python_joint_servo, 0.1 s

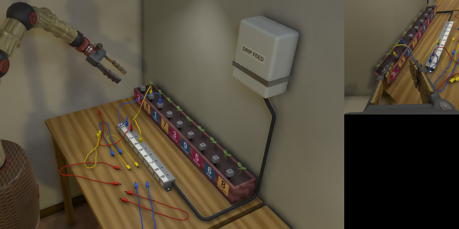R joints -54 46 5 77 -62 63 -41, 648 472 239, 69 -39 -62, -64 -72 -26, 50. Torso joints 261. Base. Camera 345 -1210 1141, 28 78 -56, 95 -31 3
arm.servo_j([-0.935, 0.802, 0.087, 1.346, -1.076, 1.095, -0.723])
arm.gripper.move(0.050)
torso.move(0.261)
base.move(0.000, 0.000, 0.000)

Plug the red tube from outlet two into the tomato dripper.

arm.servo_j([-0.911, 0.770, 0.060, 1.334, -0.752, 1.058, -0.746])
arm.gripper.move(0.052)
